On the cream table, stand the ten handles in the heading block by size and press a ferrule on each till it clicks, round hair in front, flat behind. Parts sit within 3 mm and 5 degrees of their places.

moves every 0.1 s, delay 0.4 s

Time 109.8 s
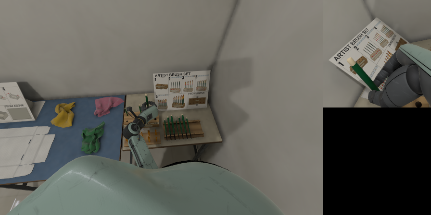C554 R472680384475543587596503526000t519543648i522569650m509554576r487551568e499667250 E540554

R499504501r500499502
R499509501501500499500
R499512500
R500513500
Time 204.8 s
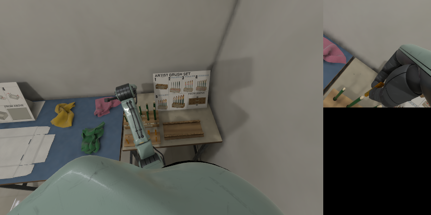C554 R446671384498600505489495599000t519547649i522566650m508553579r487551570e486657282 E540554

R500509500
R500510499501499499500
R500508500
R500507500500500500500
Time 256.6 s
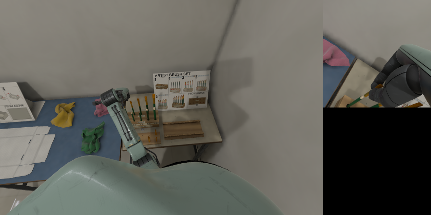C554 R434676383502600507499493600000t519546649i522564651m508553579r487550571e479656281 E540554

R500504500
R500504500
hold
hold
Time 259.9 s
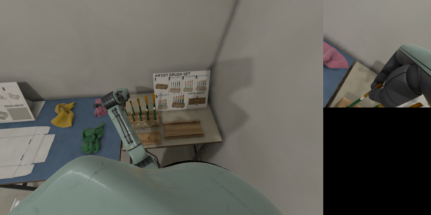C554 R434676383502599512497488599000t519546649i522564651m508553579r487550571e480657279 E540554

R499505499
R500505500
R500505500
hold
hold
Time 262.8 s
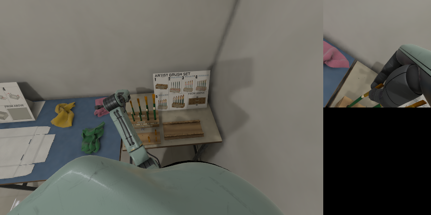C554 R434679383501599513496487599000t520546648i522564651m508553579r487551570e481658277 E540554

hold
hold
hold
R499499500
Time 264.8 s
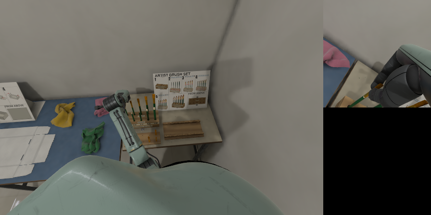C554 R434680383501599513496487599000t520546648i522564651m508553579r487551570e482658277 E540554

Rt501504499i501495499
Rt500501500i500498500
Rt500499500i500500499
Ri500501500
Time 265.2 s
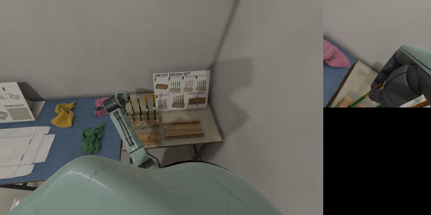C554 R434681383501599514495486599000t520546648i522564651m508553579r487551570e482659277 E540554

Ri500502500
Rt500500499i499505500
Rt500498499i498510501
Rt501494500i498514499m500499503r500499503
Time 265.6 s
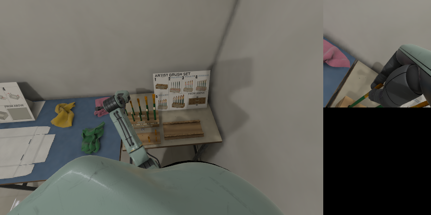C554 R434681383501599514495486599000t519544649i522563651m508553579r487551570e482659277 E540554

Rt501492500i498517498m500499507r500498506
Rt500496501i499506498m500500507r500499506
Rt500500501i500501500m500500506r500499506
Rt500503501i501496501m500500503
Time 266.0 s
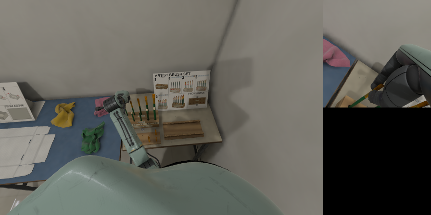C554 R434681383502599514495486599001t519541648i521569652m508553579r487550571e482659276 E540554

Rt500502500i500497500m500500503
Rr500500501
R500499500
R500492500
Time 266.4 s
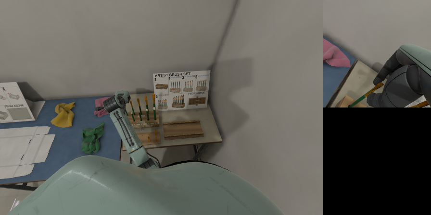C554 R434681383502599514495486599007t520538649i521575650m508552587r487548578e482659276 E540554

R500483500
R500471500500501500500
R501464499499504501500
R507467494498509501500
R514475489497513501500
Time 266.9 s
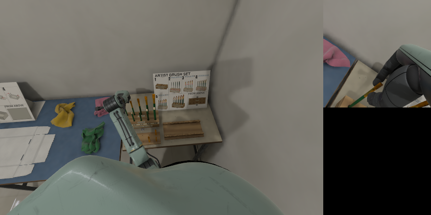C554 R434679383501599514496486599006t520539649i521574650m508552589r487548579e481658277 E540554

R524490481497515501500
R533503474497516501500
R538512470496516501500
R539515470496516501500
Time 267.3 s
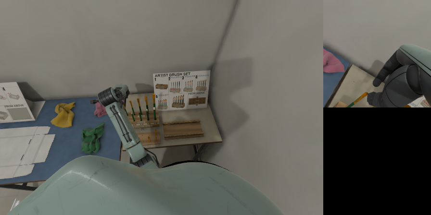C554 R436665381501599512505488599006t520539649i521574650m508552589r487548579e478656281 E540554

R538516471497515500500
R537517471497515500500
R536521471497514500500
R536525472497513500500
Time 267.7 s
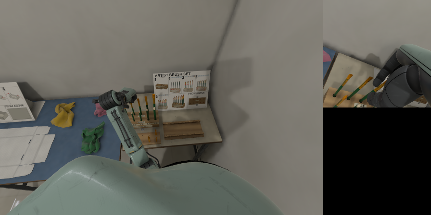C554 R450666370501600508528492596006t520539649i521574650m508552589r487548579e484660273 E540554

R533529474497511500500
R530532476498509500500
R527536479498507500500
R524539481498506500500
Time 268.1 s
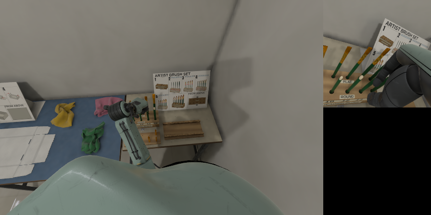C554 R466675357501600504548496587006t520539649i521574650m508552589r487548579e493665261 E540554

R522540482499505500500
R520537484500504500500
R515528488500503500500
R509517492500502500500
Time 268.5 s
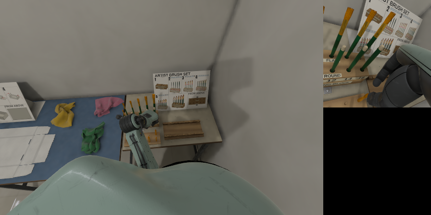C554 R479690347500600501559499581006t520539649i521574650m508552589r487548579e501667247 E540554

R504508496
hold
hold
hold
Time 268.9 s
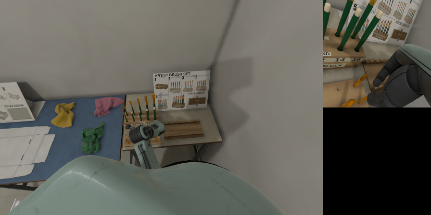C554 R486704341500600500563500577006t520539649i521574650m508552589r487548579e505667237 E540554

R500507500
R500514500
R500520500
R500524500
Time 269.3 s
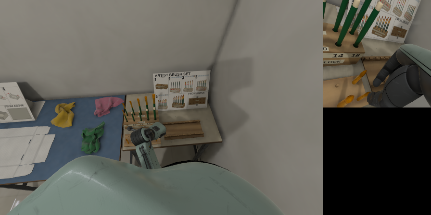C554 R487705340500600500564500577006t520539649i521574650m508552589r487548579e506667237 E540554

R500520500
R500512500
R501505500
hold
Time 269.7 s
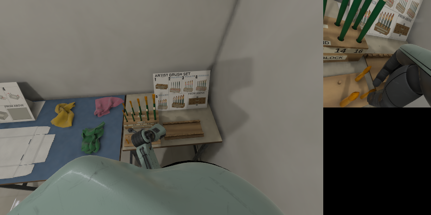C554 R487713340500600500564500577006t520539649i521574650m508552589r487548579e506667236 E540554

hold
Rt500502500i500499500
Rt500505500i501495500
Rt500505500
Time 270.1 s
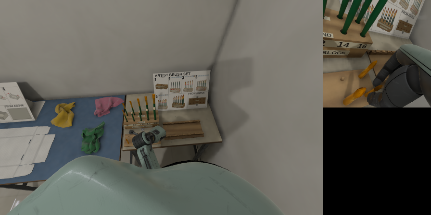C554 R487717340500600500564500577006t520539649i521574650m508552589r487548579e506667235 E540554

Rt500505500i501495500
Rt500505500i500495500
Rt500505500i500495500
Rt500502499i500498499
R500501500t501506497i501495497m500500497r500500497
Rm500500496r500500496
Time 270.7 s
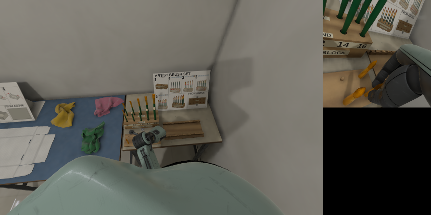C554 R487717340500600500564500577000t520544649i522569650m508552589r487548579e506667235 E540554

Rt501507498i501493498m500500496
Ri501493499m500500496r500500497
Rm500500496r500500497
Rm500500496r500500497
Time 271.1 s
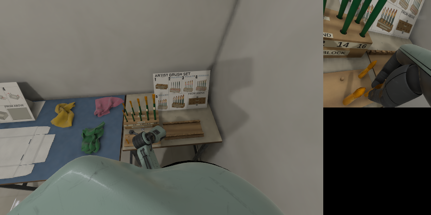C554 R487717340500600500564500577000t520545648i522567650m508552587r487549578e506667235 E540554

R500499500m500500497r500501497
R500493500
R499485500
R494474504m500501499r499501499
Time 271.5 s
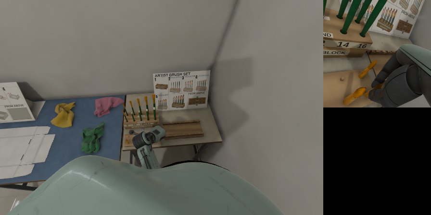C554 R487717340500600500564500577000t519545649i522567650m508553582r487549573e506667235 E540554

R489466509
R482462514500499500500
R477461518500498499500
R473463521500498499500
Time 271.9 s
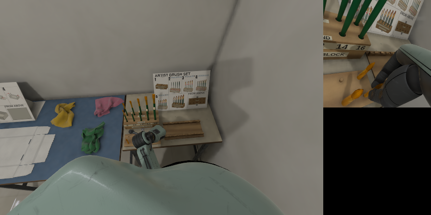C554 R487712340500600500564500577000t519545649i522567650m508553580r487550571e506667237 E540554

R471466523500498500500
R469469524501497500500
R467472525501496500500
R466475526501496500500
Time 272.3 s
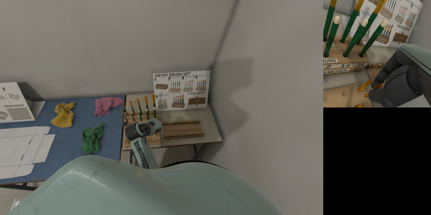C554 R478695347501600501562499578000t519545649i522567650m508554579r486550570e499667249 E540554

R466476527502496500500
R466477526502496499500
R468479524502496499500
R476484518
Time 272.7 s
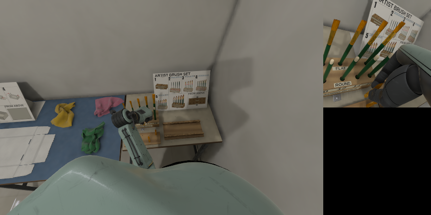C554 R464682358501600502559498581000t519545649i522567650m508554579r486550570e489663265 E540554

R485489512501498501500
R494495505
R499498501
hold
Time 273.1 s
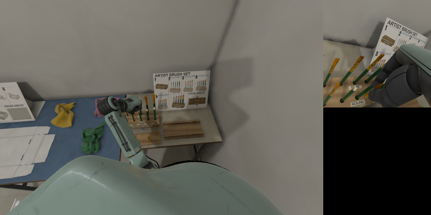C554 R450673369502600505554495584000t519545649i522567650m508554579r486550570e479658276 E540554

R500500500
R500501500
R500504500501500499500
R501508499503500499500
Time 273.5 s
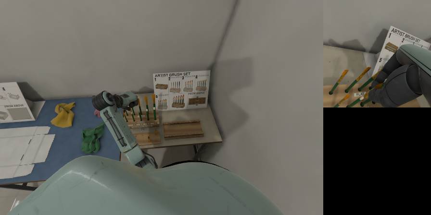C554 R447671371502600505553495585000t519545649i522567650m508554579r486550570e477657278 E540554

R500509499503500499500
R500508499
R500507500
R500506500
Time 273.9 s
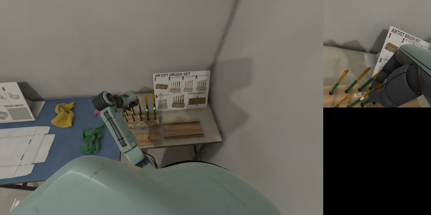C554 R447672371502600506553493585000t519545649i522567650m508554579r486550570e478658276 E540554

R500504500
hold
hold
hold
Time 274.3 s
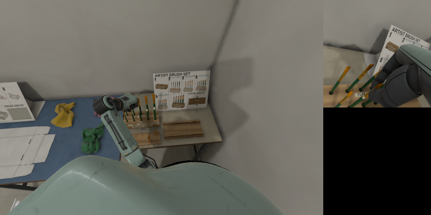C554 R447675371503600508553491584000t519545649i522567650m508554579r486550570e479659275 E540554

R501502500
R501505499501500500500
R500505499
R500504500
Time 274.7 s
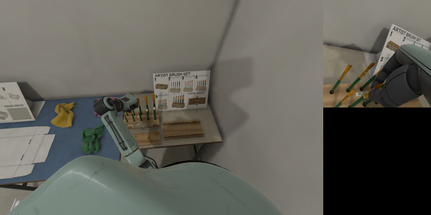C554 R447676371503600508553491584000t519545649i522567650m508554579r486550570e479659275 E540554

R500503500
hold
hold
hold
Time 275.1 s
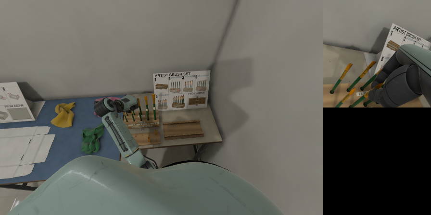C554 R447678371503599510553490584000t519545649i522567650m508554579r486550570e480659274 E540554

R500500500
hold
hold
hold
R500500500
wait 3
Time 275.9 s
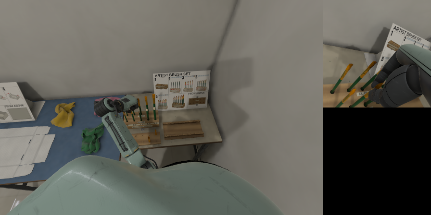C554 R447678371503600509553490584000t519545649i522567651m508554579r486550570e480659274 E540554

Rt501504499i501495498
Rt500501500i500499500
Rt500499500i500501500
hold
Rt500499500i500501500
Rt500499500i500501500
Rt500497500i499504500
Rt500494500i499507500m500500502r500499503
Ri499505500m500501504r500499506
Rm500499508r500499506
Rt500499500r501499505
Rm499499505r501499504
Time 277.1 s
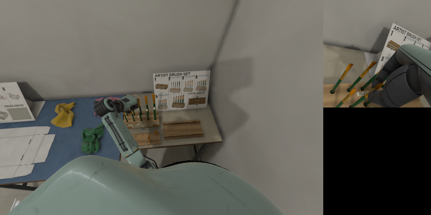C554 R447678371503600509553490584003t519541649i521572651m508554580r486550571e480659274 E540554

R500498500
R501493499m500500502
R501485499m500500501
R500474498500499500500
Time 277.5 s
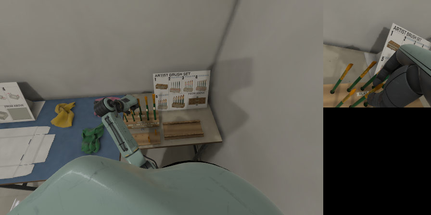C554 R447678371503600509553490584007t519538649i521574651m508552588r487548578e480659274 E540554

R498466494499497500500
R496467485498491500500
R495476476497486501500
R495494473497484501500
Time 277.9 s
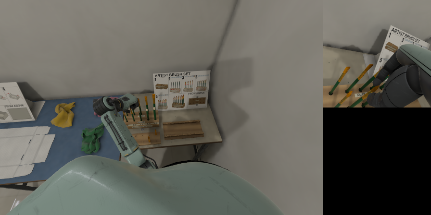C554 R448671370503600510552490585007t519537649i521574651m508552589r487548580e478658275 E540554

R495512473497484501500
R495528475497484501500
R495538477497485501500
R495542478497488502500
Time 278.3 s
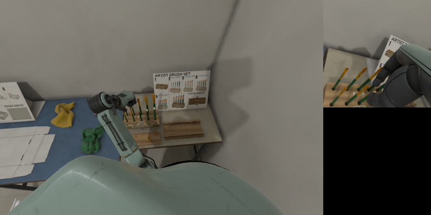C554 R445661361500600507536494593007t519537649i521574651m508552589r487548580e479659273 E540554

R495543478498490502500
R495544478499492501500
R495543478499493501500
R495541478
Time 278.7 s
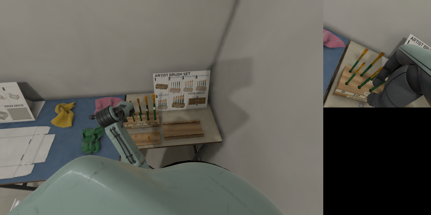C554 R443676351498600502515498599007t519537649i521574651m508552589r487548580e489665260 E540554

R495537478500498501500
R496527484
R498516490
R499507496
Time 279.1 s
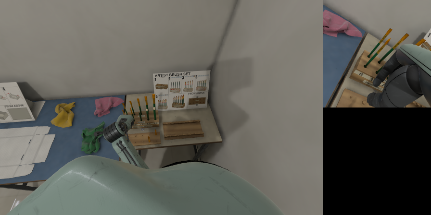C554 R440695341497600500505500600007t519537649i521574651m508552589r487548580e498667248 E540554

R500503499
hold
hold
R500507500
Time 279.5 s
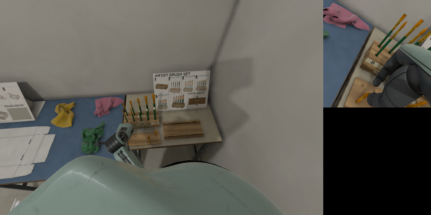C554 R439703336497600501504499600007t519537649i521574651m508552589r487548580e501667244 E540554

R500515500
R500522500
R500525500
R500521500
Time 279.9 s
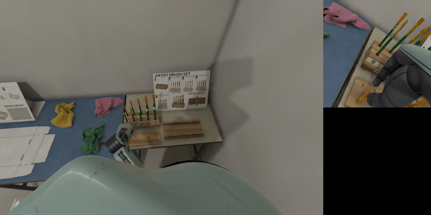C554 R439705336496600501504500600007t519537649i521574651m508552589r487548580e502667243 E540554

R500513500
R500506500
hold
hold
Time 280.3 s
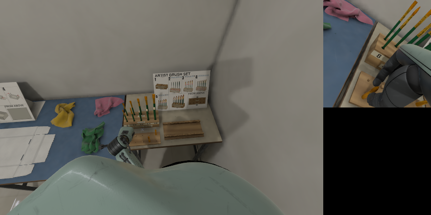C554 R439715336497600500504500600007t519537649i521574651m508552589r487548580e503667242 E540554

Rt500503500i500497500
Rt500506500i501493500
hold
Rt500505500i501493500
Rt500505500i501493500
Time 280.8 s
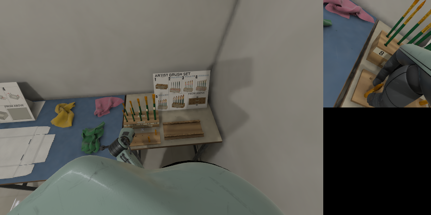C554 R439716336497600501504500600007t519538649i521574651m508552589r487548580e503667242 E540554

Rt501503499i501495498
Rt501506498i501493497m500500497r500500497
Rt501507497i501496497m500500496r500500496
Ri500498498m500500496
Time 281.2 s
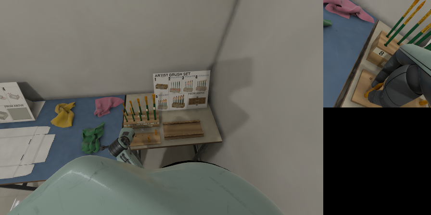C554 R439716336496600501504499600000t519543649i522568651m508552589r487548580e503667242 E540554

Rm500500496r500500496
hold
Ri501494498m500500496r500500497
Rm500500496r500501498
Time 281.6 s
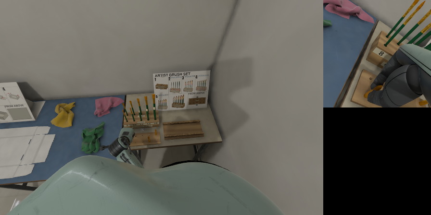C554 R439716336496600501504500600000t519542649i522566651m508552586r487548576e503667242 E540554

R500499500
R500493500t502505499r500501498
R500485501
R503476504500502500500
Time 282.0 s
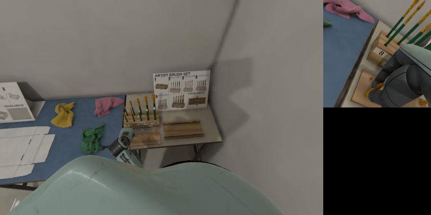C554 R439716336496600501504500600000t519544648i522567650m508553581r487548573e503667242 E540554

R506468510500505500500
R509463517500508500500
R512461522501511499500
R514461524501512499500
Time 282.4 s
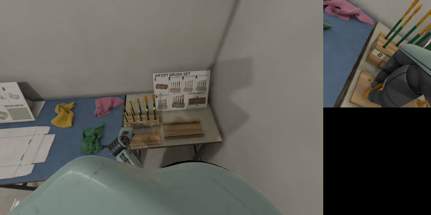C554 R439712336496600501505499600000t519543648i522567650m508553579r487550570e502667243 E540554

R514461524501513499500
R514460524501513499500
R515461525501512499500
R515463527501512499500
